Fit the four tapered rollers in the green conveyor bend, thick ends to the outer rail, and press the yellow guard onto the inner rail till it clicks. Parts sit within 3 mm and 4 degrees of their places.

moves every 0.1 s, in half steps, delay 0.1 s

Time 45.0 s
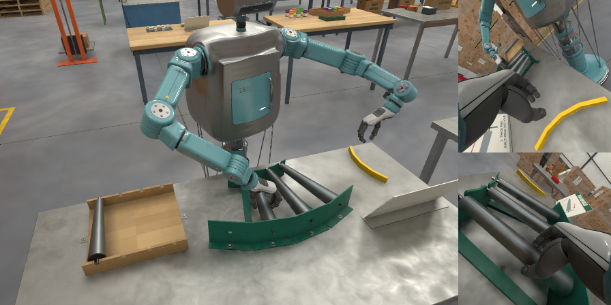C536 R526701447500600505599500517049t514514625i520578626m504579626e443618454 L639678519500600500596500529026t515473624i521433625m504433625e632621584

Rt501500500
hold
hold
Ri501500500
hold
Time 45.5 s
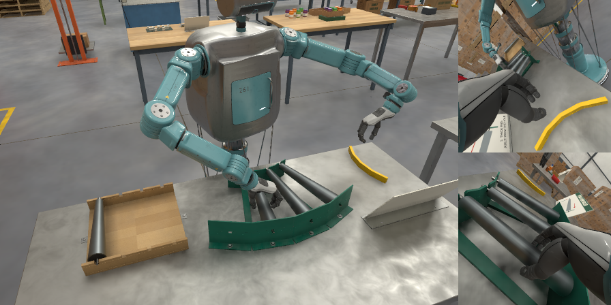C536 R526701447499600505599500517050t515514625i521579625m504580625e443618454 L639678519500600500596500529026t515473624i521433625m504433625e632621584

hold
hold
hold
hold
hold
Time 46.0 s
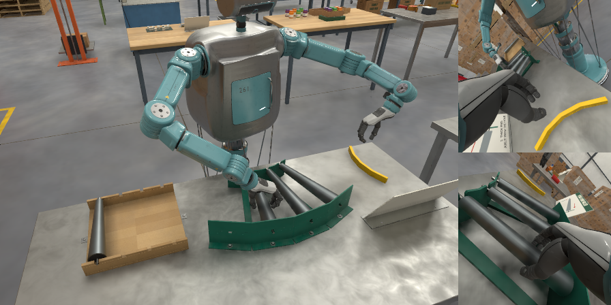C536 R526701447499600505599500517050t515514625i521579626m504580625e443618454 L639678519500600500596500529026t515473624i521433625m504433625e632621584

R500490500t500498500i500502500m500502500
R500476500
R492456498500500502500
R480440496
R459438493499498504500e458460505
R435446487498498508500
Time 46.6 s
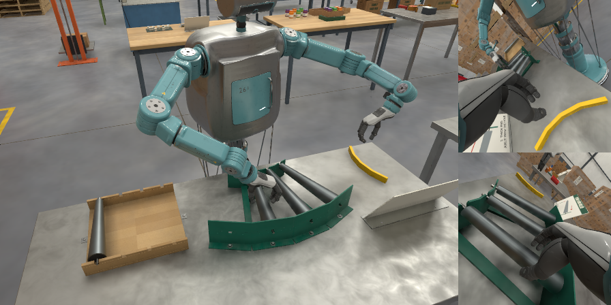C536 R523690446498600504599501517054t515512625i521581626m504581625e437611454 L639678519500600500596500529026t515473624i521433625m504433625e632621584

R412464482498498510500
R394480478497496512500
R384492478497496512500
R382498477497496512500
R382502477497496514500
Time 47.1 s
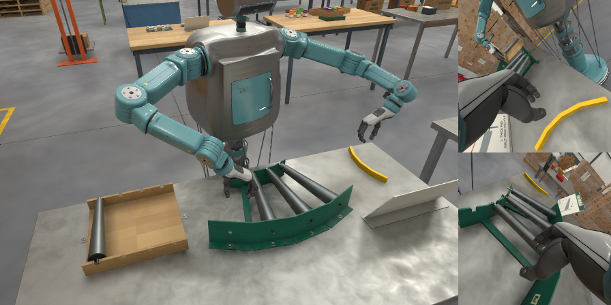C536 R497683441489599501598510519054t515512625i521581626m504581625e418606463 L639678519500600500596500529026t515473624i521433625m504433625e632621584

R383502475497496514500
R383500475497496514500
R381500475497496514500
R382502477495496513500
R383502475495496513500
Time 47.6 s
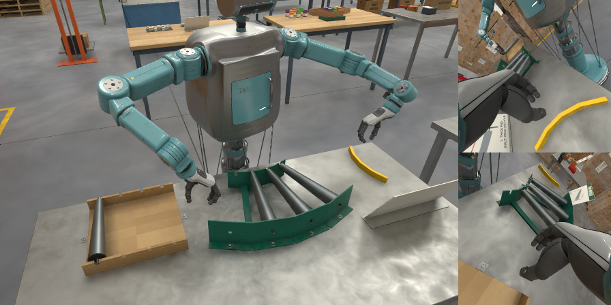C536 R465684435478598498595522523054t515512625i521581626m504581625e405604473 L639678519500600500596500529026t515473624i521433625m504433625e632621584

R383500475495496513500
R381500475497496514500
R380502477497496514500
R382502477495496513500
R383500475495496511500
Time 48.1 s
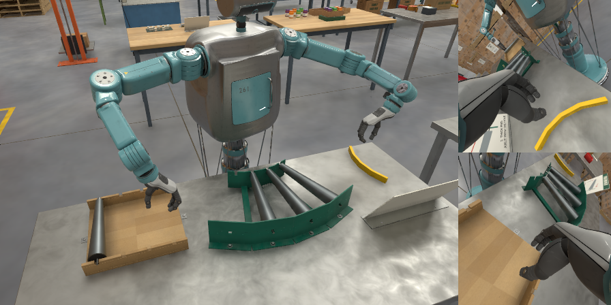C536 R433684429468594493591533525054t515512625i521581626m504581625e398602481 L639678519500600500596500529026t515473624i521433625m504433625e632621584

R382502477495496511500e491502514
R384508478495496513500e496504509
R390514477495496513500e502504500
R406526481495498511500
R423540485496498509500
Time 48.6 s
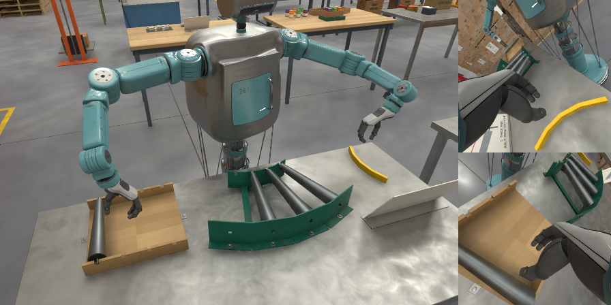C536 R402686423459590488586543527054t515512625i521581626m504581625e398603482 L639678519500600500596500529026t515473624i521433625m504433625e632621584

R449542489
R471536493497498503500
R486524497
R496512499500500502500
hold
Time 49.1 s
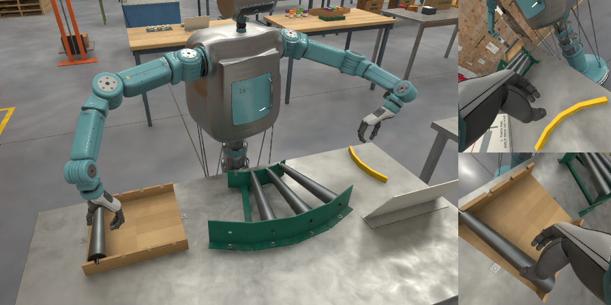C536 R392694421456588486584547527054t515512625i521581626m504581625e401605478 L639678519500600500596500529026t515473624i521433625m504433625e632621584

hold
hold
R500500500
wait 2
R498506500
R494514499
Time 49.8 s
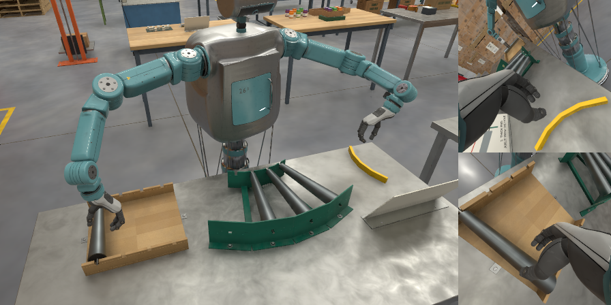C536 R392695421455588486584547527054t515512625i521581626m504581625e401605478 L639678519500600500596500529026t515473624i521433625m504433625e632621584

R488524497
R484532496
R482536496
R483534494t500503500i500497500m500497500
R487526495t500509500i500492500m500492500
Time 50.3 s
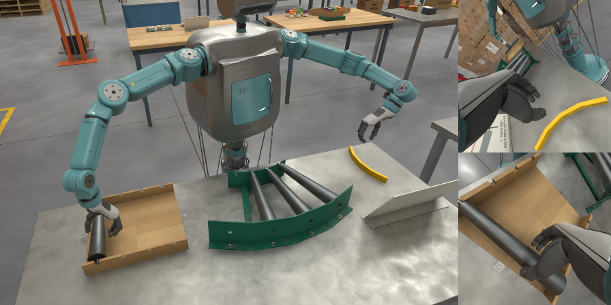C536 R388703420455588486584547527053t515513625i521581626m504581625e406610473 L639678519500600500596500529026t515473624i521433625m504433625e632621584

R492516498t500512500i500488500m500488500
R496508499t500512500i500488500m500488500
Rt500501500i500495500m501500500
Rt501512497i499495498m501498498
Rt502524493i499489496m501495497
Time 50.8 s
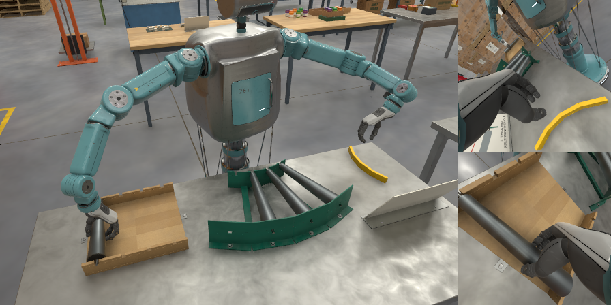C536 R387705420455588486584547527040t515518625i521572626m504574625e408612472 L639678519500600500596500529026t515473624i521433625m504433625e632621584

Rt503532490i499483495m500491497
Rt503529491
Rt503529491i499480495m500489497
hold
R500494500
R500484500
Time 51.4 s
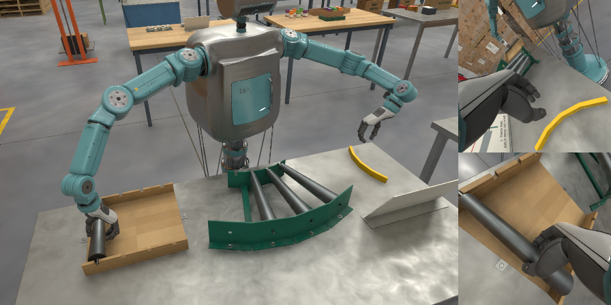C536 R387705420455588486584547527037t515521624i521572625m504574625e408612472 L639678519500600500596500529026t515473624i521433625m504433625e632621584

R500464500
R504440501
R513420505500502498500
R529410509501504496500
R548414513501506494500
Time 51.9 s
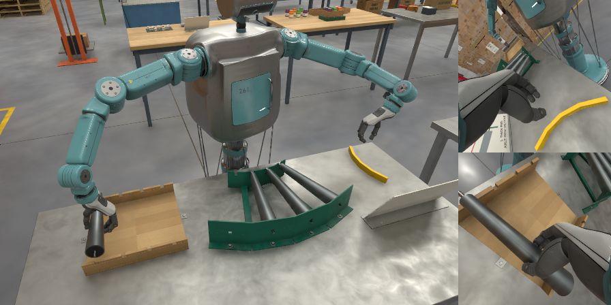C536 R389692420456589487585546526037t515522624i521573625m504574625e400604479 L639678519500600500596500529026t515473624i521433625m504433625e632621584

R569428520502508492500
R588450526503508488500
R602472529503510486500
R612488531505512485500
R616496532505512485500
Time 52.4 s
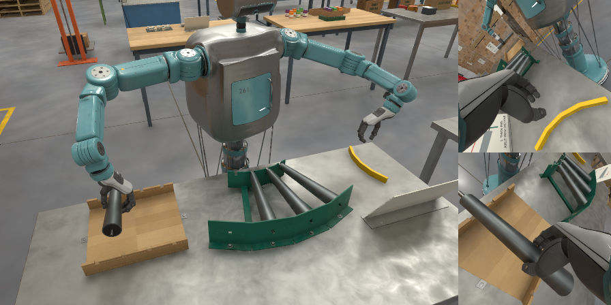C536 R411678426463592491590538520037t515522624i521573625m504574625e395600487 L639678519500600500596500529026t515473624i521433625m504433625e632621584

R616498532504512484500e498504502
R615498534502512484500e498506500
R617498535502512484500t501528491m500488497e503506495
R617496535504512484500
R617498535504512482500
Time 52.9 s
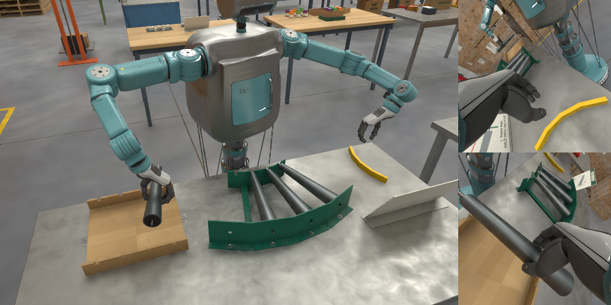C536 R442678435475597497596526511037t515522624i521573625m504574625e395601486 L639678519500600500596500529026t515473624i521433625m504433625e632622584

R615498534502512482500
R615498534500512484500
R615496534500512484500
R615498534502512484500
R613502534504512484500
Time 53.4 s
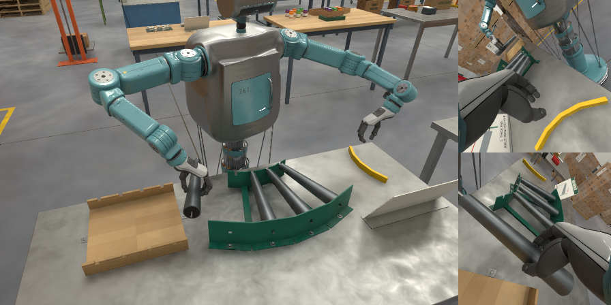C536 R473678444488599500599512500037t515521624i521572625m504574625e401603478 L639678519500600500596500529026t515473624i521433625m504433625e632622584

R606510530507510485500
R593524525511510486500
R570540518515508489500e549520458
R545552510518506492500e545520465
R524550503515504495500
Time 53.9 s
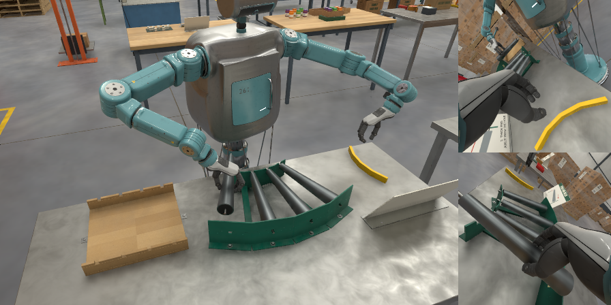C536 R497685451500600510600501492037t514521624i521572625m504574625e412609467 L639678519500600500596500529026t515473624i521433625m504433625e632621584

R508542502513502499500
R500526500506500499500
R500512498502500498500
R500504500
hold
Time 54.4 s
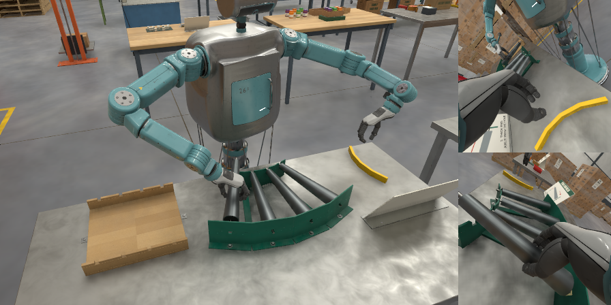C536 R499693451502598518600500491037t514521624i521572625m504574625e416612465 L639678519500600500596500529026t515473624i521433625m504433625e632621584

hold
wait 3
R500500498
R499502496
R499506494
R498508489
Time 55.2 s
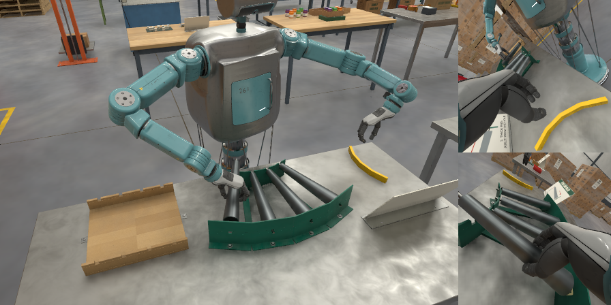C536 R499694451502598518600500491037t514521624i521572625m504574625e416612465 L639678519500600500596500529026t515473624i521433625m504433625e632621584

R499508487502500500500
R499506485
R499504485
R499500487
R500498492
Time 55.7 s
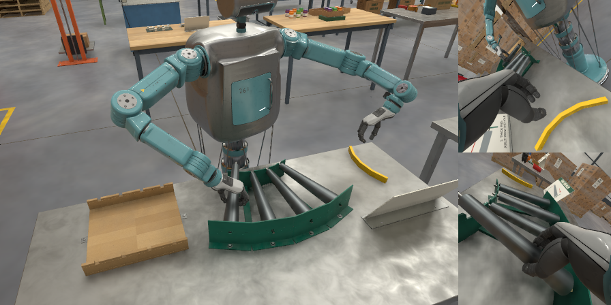C536 R499697447501598519600500491037t514521624i521572625m504574625e418614464 L639678519500600500596500529026t515473624i521433625m504433625e632621584

R499498494
hold
hold
Rt503529491
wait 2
R500498500
R500500498498500500500
R501504496494500501500
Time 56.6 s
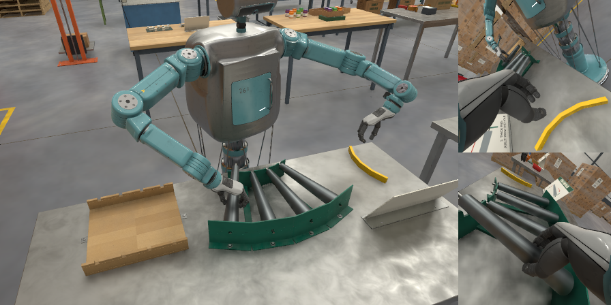C536 R499697446502598518600500491037t514521624i521572625m504574625e418614464 L639678519500600500596500529026t515473624i521433625m504433625e632621584

R499508496492500500500
R499510496490500500500
R498510498489500502500
R500508500489500502500
R502508502492500500500t503522494i500485496m500491497
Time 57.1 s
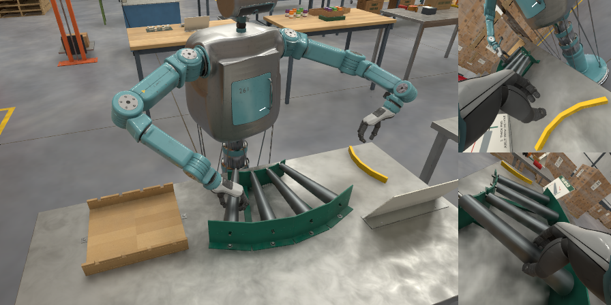C536 R498700445501599510600500491037t514521624i521572625m504574625e418614464 L639678519500600500596500529026t515473624i521433625m504433625e632621584

R502506502494500501500t501508499i500495499m500497499
Rt500499500i500501500m500501500
R500498500498500500500i500502500m500502500
Rt500499500i500502500m500502500
Rt500499500i500502500m500502500
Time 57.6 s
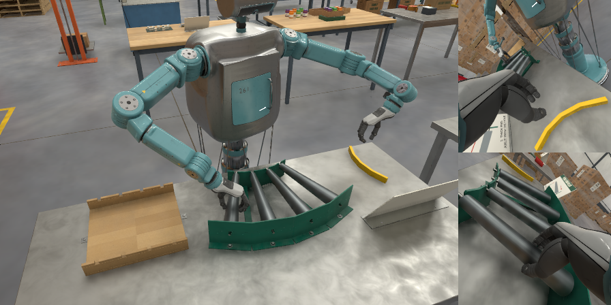C536 R499701445501600506600500491041t514518624i521574625m504575625e418614464 L639678519500600500596500529026t515473624i521433625m504433625e632621584

Rt500494500i500505500m500505500
Ri500505500
Rt500497500i500503500m500502500
hold
Rt501501500
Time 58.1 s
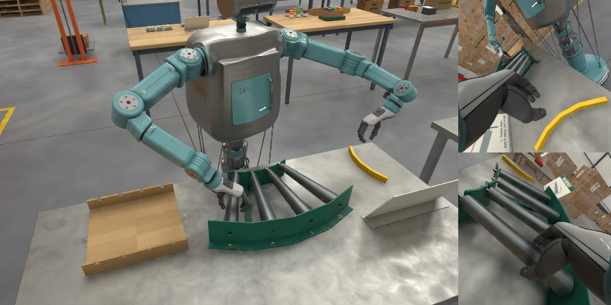C536 R499701445501600506600500491050t515514624i521579625m504580625e418614464 L639678519500600500596500529026t515473624i521433625m504433625e632621584

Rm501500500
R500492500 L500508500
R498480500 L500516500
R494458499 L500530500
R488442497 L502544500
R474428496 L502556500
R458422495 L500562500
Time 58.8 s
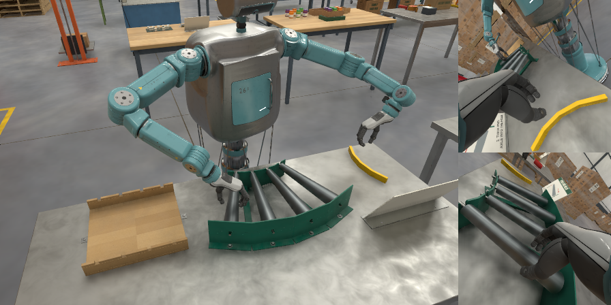C536 R497691445501600506600500491050t515514624i521579625m504580625e412610467 L639685519500600500596500529026t515473624i521433625m504433625e630625582

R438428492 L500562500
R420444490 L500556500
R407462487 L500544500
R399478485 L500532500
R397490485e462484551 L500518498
